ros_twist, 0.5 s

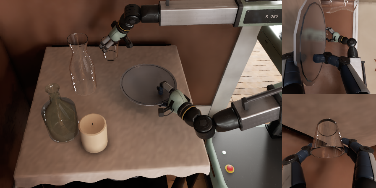R 816 -335 802, 38 -37 -85, 71 71 0, 70, tips 0 -48 146, 12 39 146, -12 39 147. L 646 -20 858, 50 -87 -7, 4 -6 100, 9, tips 0 -24 114, 12 -50 146, -12 -50 146. Camera 794 640 1534, -9 -67 -74, -100 9 5

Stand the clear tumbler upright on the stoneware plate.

right_twist: {linear: {x: -0.051, y: 0.098, z: 0.139}, angular: {x: 0.00, y: 0.00, z: 0.00}}
right_gripper: {position: 0.055}
right_thumb: {thumb_x: 0.000, thumb_y: 0.000, thumb_z: 0.000}
right_index: {index_x: 0.000, index_y: 0.000, index_z: 0.000}
right_middle: {middle_x: 0.000, middle_y: 0.000, middle_z: 0.000}
left_twist: {linear: {x: 0.000, y: 0.000, z: 0.000}, angular: {x: 0.00, y: 0.00, z: 0.00}}
left_gripper: {position: 0.000}
left_thumb: {thumb_x: 0.000, thumb_y: 0.000, thumb_z: 0.000}
left_index: {index_x: 0.000, index_y: 0.000, index_z: 0.000}
left_middle: {middle_x: 0.000, middle_y: 0.000, middle_z: 0.000}
